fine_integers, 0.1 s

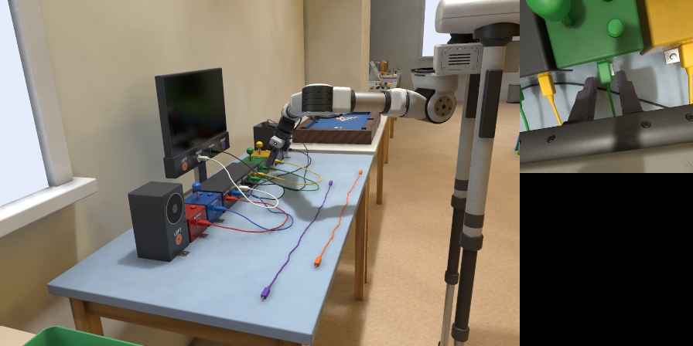R 819 -134 64, 43 0 -90, 0 -100 0, 28. Base. Camera 301 1341 500, 34 -89 -29, -94 -34 -6
81945,-13395,6360,30648,-30,6851,2788,0,0,0

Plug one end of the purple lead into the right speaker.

79781,-12989,7860,30384,-1622,6791,2088,5,-2,-1
